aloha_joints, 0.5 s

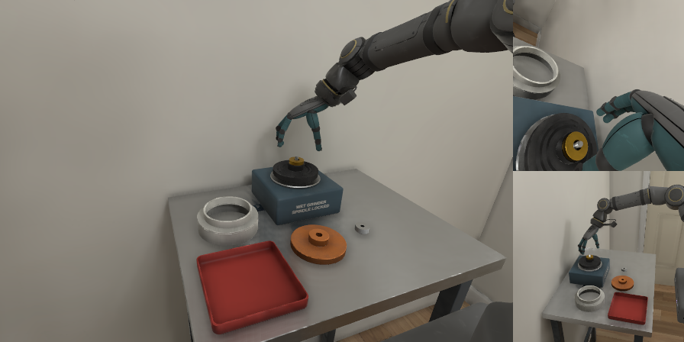R joints 44 46 45 73 3 54 -66, 587 -50 159, -1 0 -100, 64 77 -1, 78, tips 12 -6 104, 18 84 105, 4 84 105. Torso joints 580. Base. Camera 25 270 374, 85 -33 -41, -35 -94 2
[0.769, 0.802, 0.786, 1.266, 0.046, 0.939, -1.144, 0.97, 0.012, -0.006, 0.104, 0.018, 0.084, 0.105, 0.004, 0.084, 0.105, 0.580, 0.000, 0.000, 0.000]

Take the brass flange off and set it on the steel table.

[0.753, 0.818, 0.778, 1.255, 0.039, 0.924, -1.140, 0.93, 0.012, -0.003, 0.104, 0.018, 0.081, 0.105, 0.004, 0.081, 0.105, 0.580, 0.000, 0.000, 0.000]
